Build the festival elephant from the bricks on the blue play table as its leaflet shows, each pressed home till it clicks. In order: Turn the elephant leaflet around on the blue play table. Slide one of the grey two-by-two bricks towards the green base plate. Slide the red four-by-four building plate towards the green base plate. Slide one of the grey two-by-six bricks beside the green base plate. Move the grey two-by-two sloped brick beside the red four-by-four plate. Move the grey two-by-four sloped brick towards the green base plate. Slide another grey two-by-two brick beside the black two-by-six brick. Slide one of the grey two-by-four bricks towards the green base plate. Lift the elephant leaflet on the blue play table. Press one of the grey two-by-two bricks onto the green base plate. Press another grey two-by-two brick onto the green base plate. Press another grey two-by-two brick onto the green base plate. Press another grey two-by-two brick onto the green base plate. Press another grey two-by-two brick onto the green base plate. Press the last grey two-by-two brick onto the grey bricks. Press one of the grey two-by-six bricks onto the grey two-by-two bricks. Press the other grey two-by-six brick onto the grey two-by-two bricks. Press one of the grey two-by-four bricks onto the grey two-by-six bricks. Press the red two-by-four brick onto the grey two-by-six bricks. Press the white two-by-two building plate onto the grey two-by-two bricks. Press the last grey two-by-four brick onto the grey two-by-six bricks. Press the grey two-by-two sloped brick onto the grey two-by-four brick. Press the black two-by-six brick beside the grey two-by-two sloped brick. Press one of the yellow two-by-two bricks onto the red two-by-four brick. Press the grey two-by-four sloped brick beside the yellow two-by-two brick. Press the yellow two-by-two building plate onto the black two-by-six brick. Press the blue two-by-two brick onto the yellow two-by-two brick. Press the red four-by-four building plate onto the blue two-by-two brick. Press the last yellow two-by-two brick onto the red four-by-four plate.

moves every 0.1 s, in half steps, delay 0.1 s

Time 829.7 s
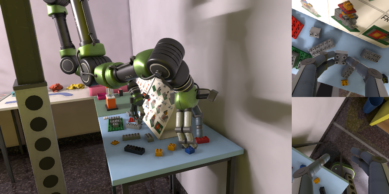C515 R529565379516598487444499417052t500465645i512534646m488534646e453522435 L480602520499600503553503415026t500522644i512480646m488480647e390524545

L376488568502536501500
L378498566502536501500
L389508559502534501500
L405514551502532501500
L427518540503526503500
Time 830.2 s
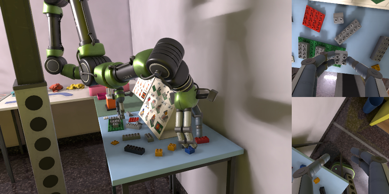C515 R529565379516598487444499417052t500465645i512534646m488534646e453522435 L455600534500600504529504404026t500522644i512480646m488480647e368523546

L449518526501522504500t500477491m500520492
L471514515
hold
hold
hold
